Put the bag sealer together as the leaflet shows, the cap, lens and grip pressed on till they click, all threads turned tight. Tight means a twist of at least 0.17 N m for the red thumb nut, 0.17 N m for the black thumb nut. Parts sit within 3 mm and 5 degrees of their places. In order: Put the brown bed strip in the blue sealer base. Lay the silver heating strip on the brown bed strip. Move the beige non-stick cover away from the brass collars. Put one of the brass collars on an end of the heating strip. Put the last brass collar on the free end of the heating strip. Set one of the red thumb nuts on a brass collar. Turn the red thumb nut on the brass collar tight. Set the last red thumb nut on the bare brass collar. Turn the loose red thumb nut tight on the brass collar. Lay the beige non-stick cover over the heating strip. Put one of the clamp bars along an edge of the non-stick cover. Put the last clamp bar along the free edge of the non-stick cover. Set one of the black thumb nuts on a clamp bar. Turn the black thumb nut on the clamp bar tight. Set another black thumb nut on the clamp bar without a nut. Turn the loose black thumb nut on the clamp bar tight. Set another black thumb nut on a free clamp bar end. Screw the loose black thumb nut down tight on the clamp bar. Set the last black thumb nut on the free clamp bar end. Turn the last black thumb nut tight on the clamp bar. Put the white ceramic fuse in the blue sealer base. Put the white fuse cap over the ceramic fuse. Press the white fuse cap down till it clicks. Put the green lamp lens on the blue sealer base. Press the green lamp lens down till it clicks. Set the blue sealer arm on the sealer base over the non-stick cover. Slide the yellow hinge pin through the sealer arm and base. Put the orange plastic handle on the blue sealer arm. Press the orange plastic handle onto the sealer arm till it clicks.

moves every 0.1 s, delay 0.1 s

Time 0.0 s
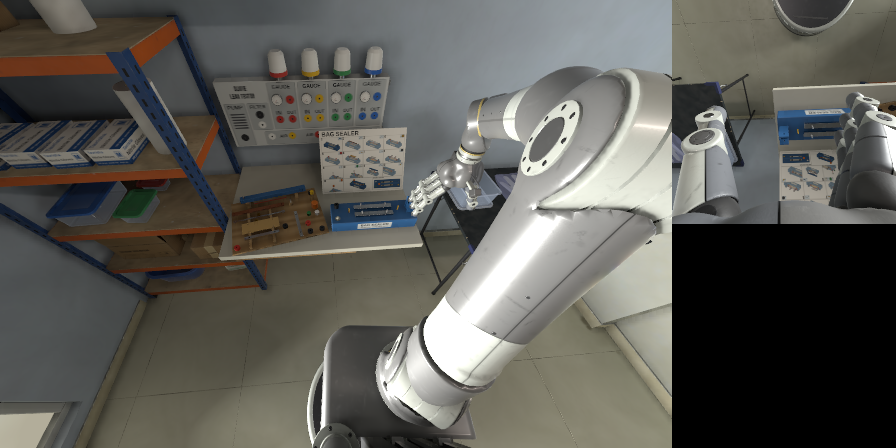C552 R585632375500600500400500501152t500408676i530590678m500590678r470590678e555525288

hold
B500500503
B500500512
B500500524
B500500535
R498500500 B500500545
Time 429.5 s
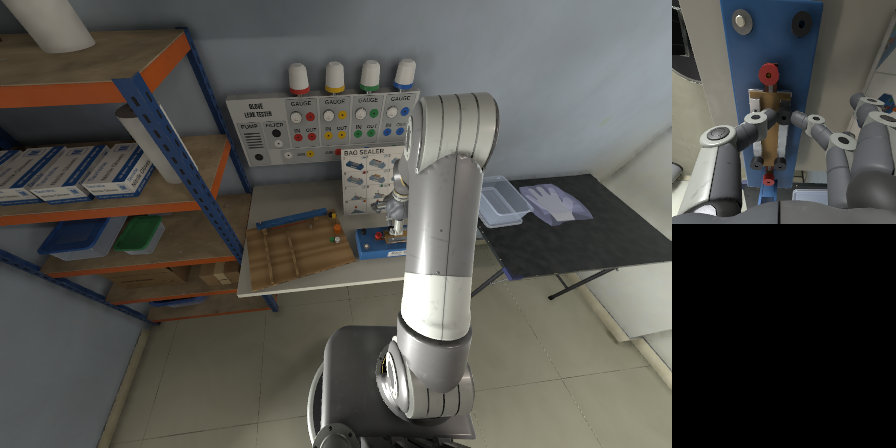C552 R556682390500600500507500600017t500479675i530594676m500519677r470597675e536543323

R501500500500551500500t500506498m500490497r500499500e478505503
R501500500500551500500t500501500m500500501r500502499
R501500500500527500500t500499500m500501500
R500500500500484500500t500498500m500503500
R500500500500455500500t500497499m500503499
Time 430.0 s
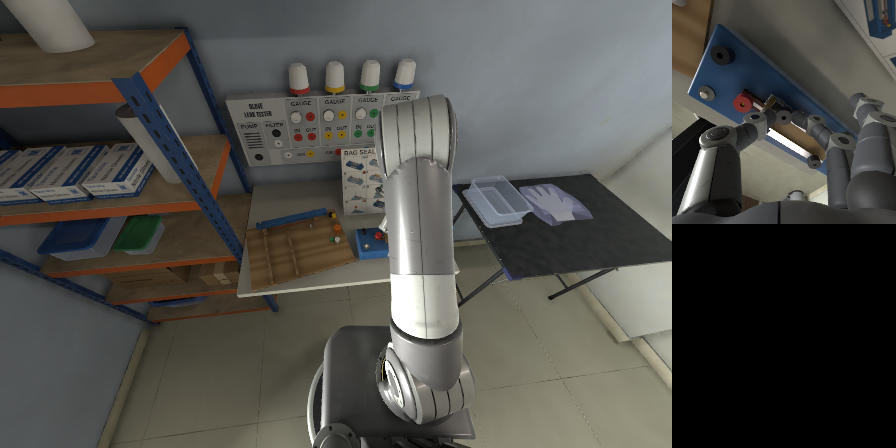C552 R556682390500600500570500571021t500477675i530594676m500521678r470597675e530544324

R500500500500447500500
R500500500500446500500
R500500500500446500500t500499500
R500500500500446500500t500499501i500514493m500502501r500512494
R500500500500447500500t500498501i500517491r500520488
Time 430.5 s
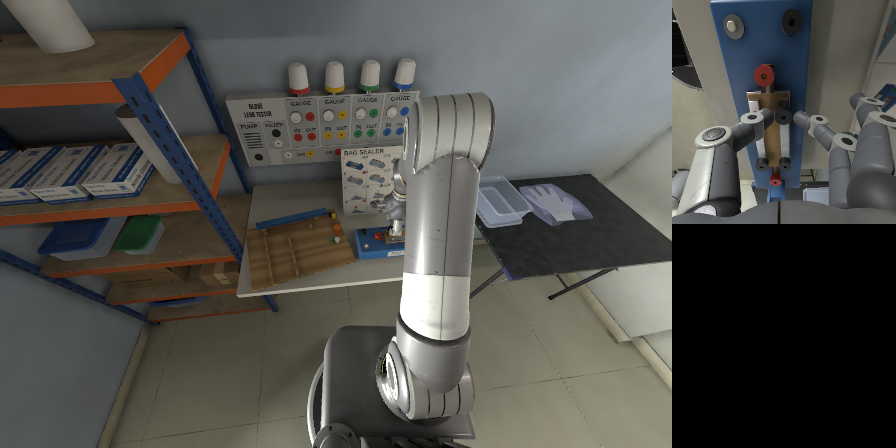C552 R556682390500600500475500597026t500474675i530595676m500523677r470597675e541542322

R500499500500447500500i500517490m500502501r500519488
R500498500500447500500i500516489r500515489
R500498500500447500500i500514490m500501500r500510492
R500498500499447500500i500510492
R500499500499448500500e513500499
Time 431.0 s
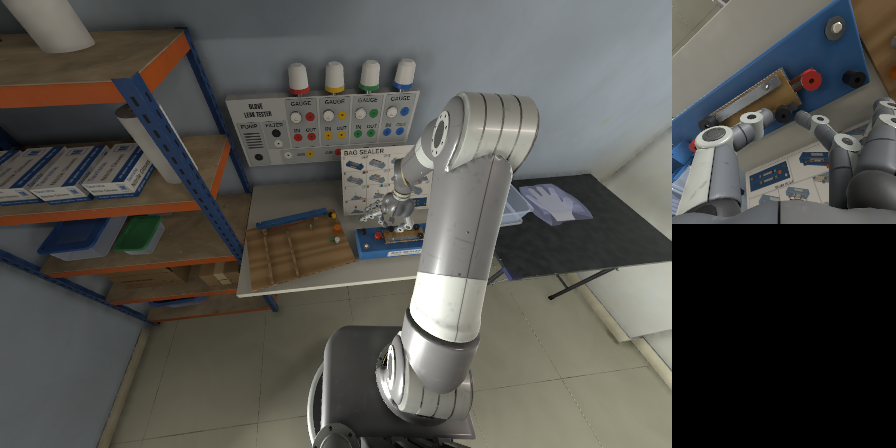C552 R556681390500600500404500527029t500473675i530622660m500525678r470622659e551541321

R500500500500448500500i500502498r500502498
R500501500500447500500i500504496
R500502499500447500500
R500502500500447500500t500504501i500503497m500495500
R500501500500447500500
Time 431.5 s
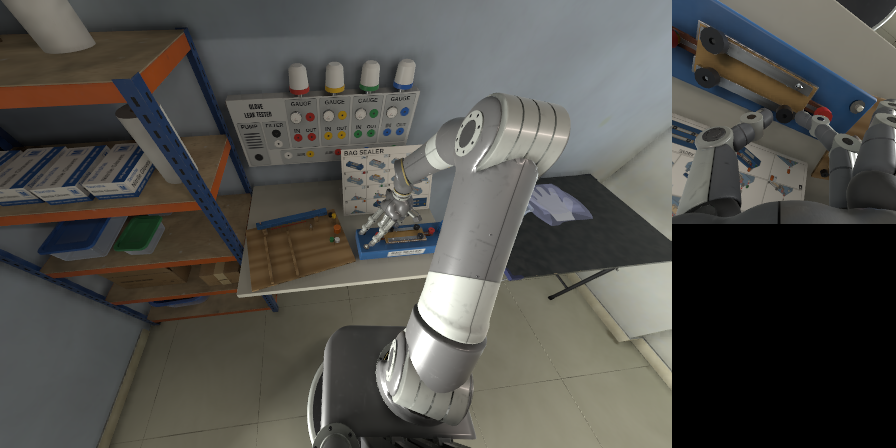C552 R556682390501600500427500431030t500473675i530622660m500526678r470625657e560543320

R500501500500472500500t500504500m500495500
R500501500500516500500m500497499r500500501
R500500500500545500500t500505498i500502499m500491497r500496504
R499500500500553500500t500510496i500498502m500483493r500493506
R500500500500554500500t500513495i500494505m500479492r500493506
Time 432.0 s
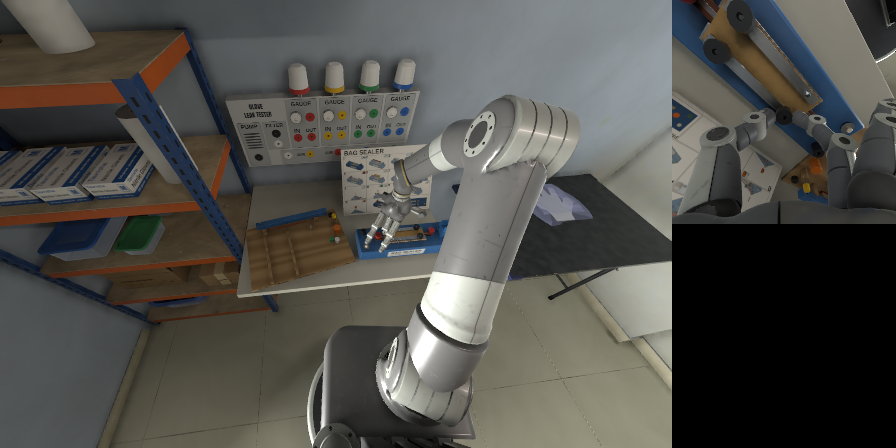C552 R556682390501600500422500437020t500477675i530621660m500520678r470623658e558543321

R501499501500554500500i500492506m500481492r500492506
R500499500501553500500t500513495i500492506m500480492r500492506
R500499500501553500500i500493505r500492506e479498501
R500499500500553500500i500492505r500492505
R500499500500553500500r500492505
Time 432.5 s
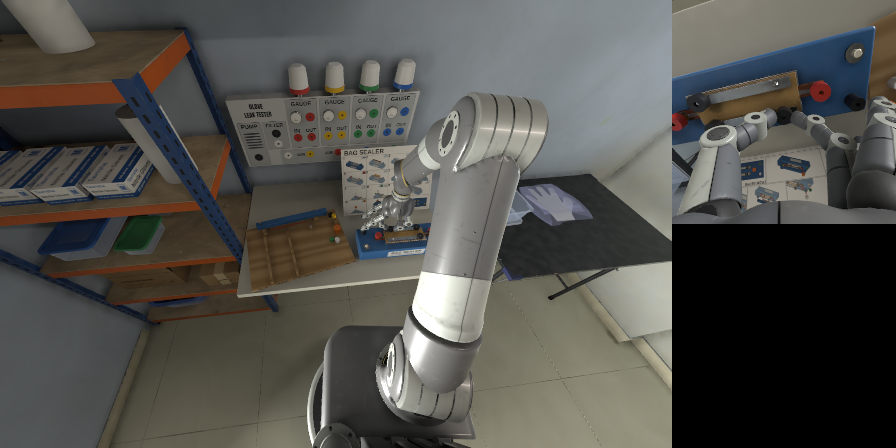C552 R556682390500600500407500536017t500478675i530611668m500519677r470611668e547542322

R500499500500553500500i500494504r500492505
R500499500500553500500i500494503r500492505
R500499500500553500500
R500499500500553500500
R500499500500553500500i500496502
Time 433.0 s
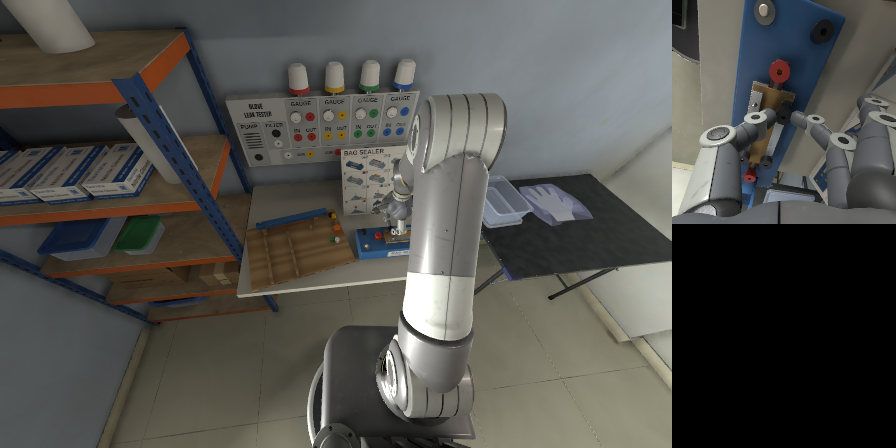C552 R556682390500600500484500599017t500478675i530601674m500519677r470600675e538543323

R500499500500553500500i500495502
R499499500500553500500t500507498i500498501m500490497
R499499500501553500500t500501500i500502499m500499500
R499499500501541499500t500498500m500501500e480504501
R499499500500519499500t500497500m500502500
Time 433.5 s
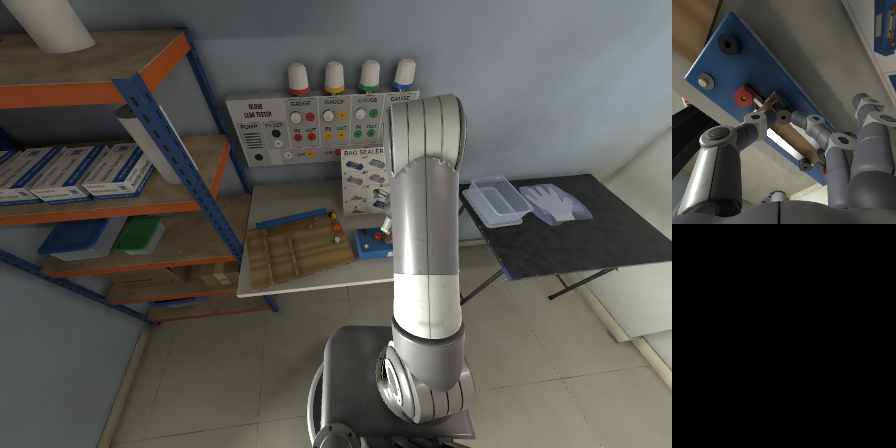C552 R556682390500600500575500566020t500477676i530599675m500520678r470599675e527545324

Rt500496499m500503499
Rt500497500
Rt500499500i500502499r500502499
Rt500499500i500513492m500502500r500513492
R500500500500496500500i500516490m500502501r500515491
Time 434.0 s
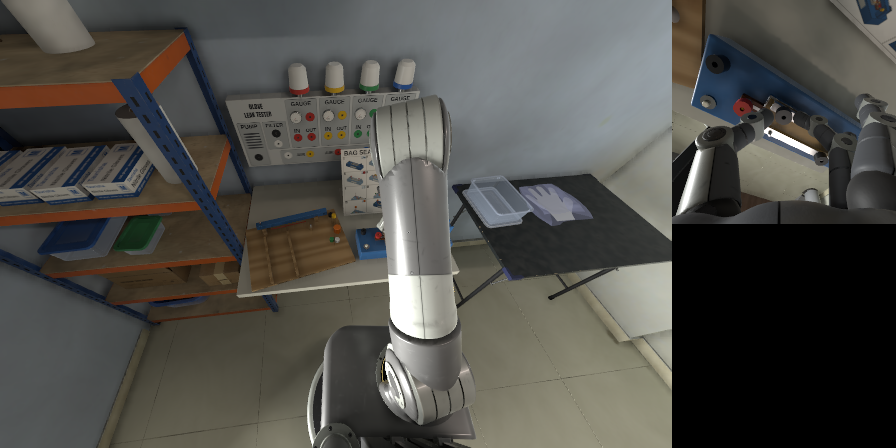C552 R556682390501600500581499559026t500474675i530601674m500523677r470600674e526545324

R500500499500477500500t500498501i500516489m500502501r500514491
R500500499500456500500i500513490r500511492
R501500500500448500500i500509493m500501500
R500500500499447500500i500506495r500505495
R500500500499447500500r500505496
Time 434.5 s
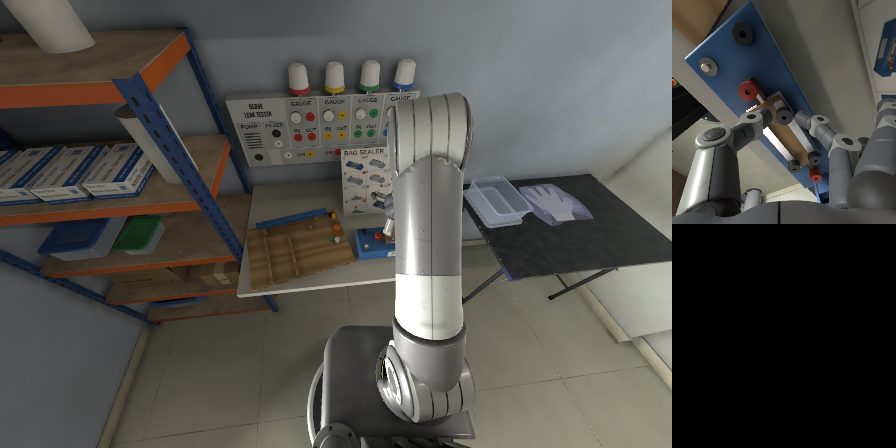C552 R556682390501600500527500596030t500472676i530623659m500525678r470619662e535543323

R500500500500447500500i500501499r500505496
R501500500500447501500i500501499r500505496
R500500500499447500500r500504496
R500499500500447500500
R500498499500447500500r500502498e515499497
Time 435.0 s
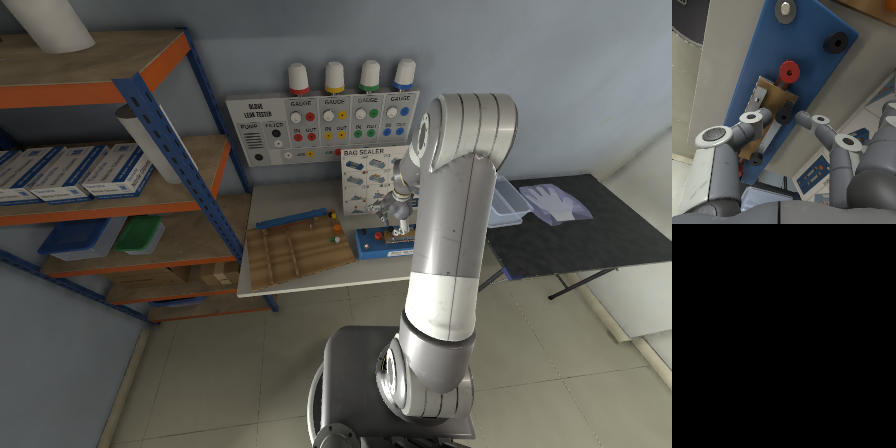C552 R555682390501600500430501572031t500472676i530624657m500526678r470622659e546542322

R501498499500447500500
R500498500499447500500r500503497
R500499501499447500500r500504496
R500501500500447500500
R500502500500447500500r500503497
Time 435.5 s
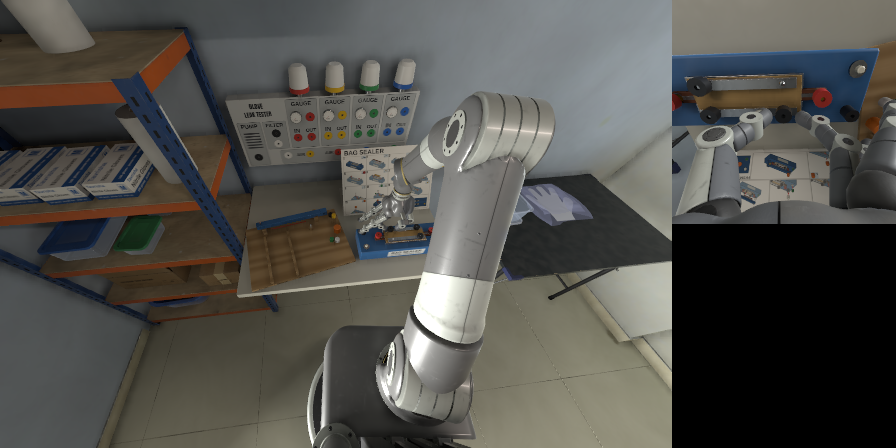C552 R556681390501600500403501476031t500472676i530625657m500526678r470621660e556542320

R500502500500447500500t500505500m500496500r500504497
R500501500500448500500
R500501500500455500500t500506500m500496500
R500500500500493500500t500502500
R500500500500534501500t500506498i500497503m500492498r500498502
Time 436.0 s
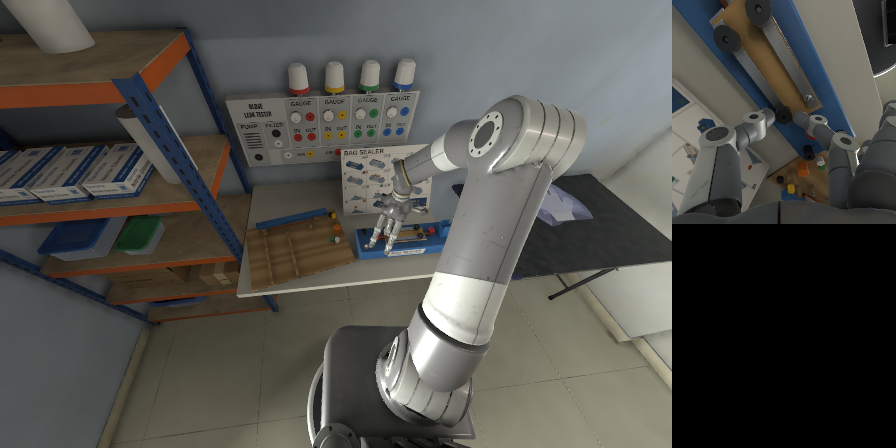C552 R556682390501600500457501410023t500476676i530625657m500522678r470624657e563543320

R499500500500551500500t500510496i500493506m500484494r500493506e480497503
R500500500500554500500t500514495i500493506m500480492
R500500500500554500500t500513495i500492506r500492506
R500499500500554500500t500514495i500492506m500481493r500492506
R500499500500554500500i500492506r500492506
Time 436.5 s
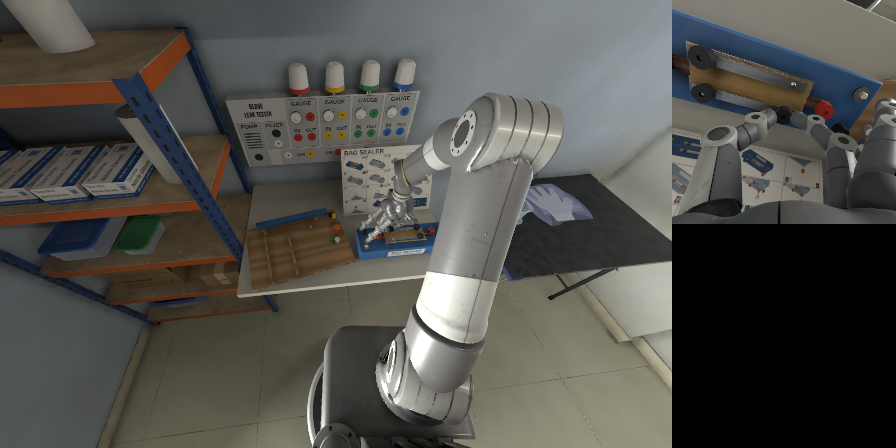C552 R556682390500600500401500485017t500478675i530616664m500519677r470616664e553542321

R500500499500553500500i500492505r500492505
R500500499500553500500t500513496i500492505m500482493r500492505
R499499499500553500500t500512496i500492505m500483494r500493504
R499500499500553500500t500511496i500492505m500485494r500492504
R499500499500553500500t500510497i500493504m500486495
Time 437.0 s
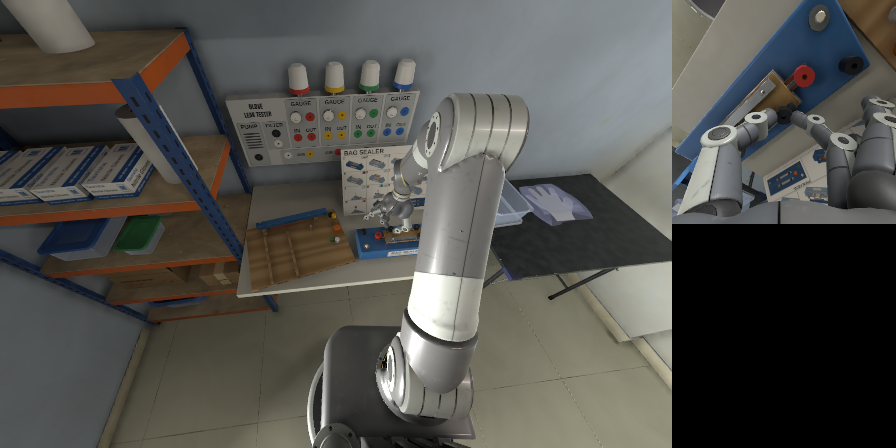C552 R556682390500600500437500578017t500478676i530604672m500519677r470604672e543542322

R499500499500553500500t500509497i500496502m500488495r500494503e477502502
R499500500500553500500t500508497m500489496r500494503
R499500500500553500500t500507497i500498501m500489496
R499500500500554500500t500505498m500492497r500498501
R499500500500554500500t500502499i500499500m500497499r500502499
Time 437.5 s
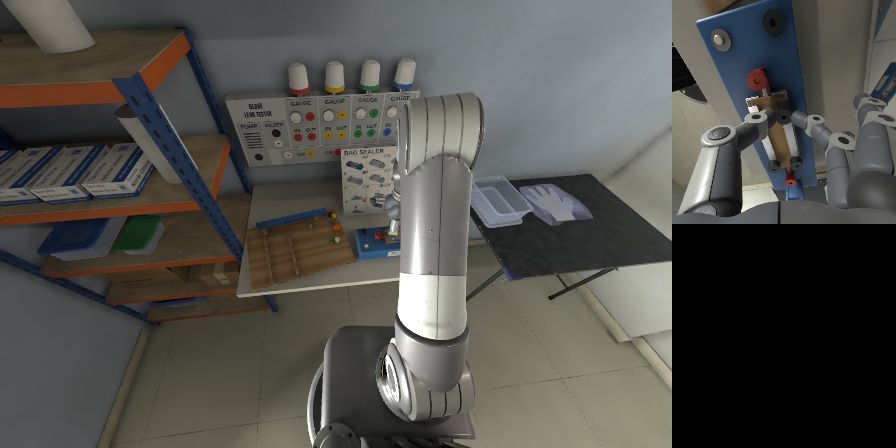C552 R556682390500600500536500593018t500478676i530598675m500520678r470596676e532543324

R499500500500545500500t500499500i500501500m500501500
R499499500500507500500t500498500m500502500r500503499
R500500500500466500500t500497500m500503500
R501500499500448500500t500496500m500503500
R500500499500446500500
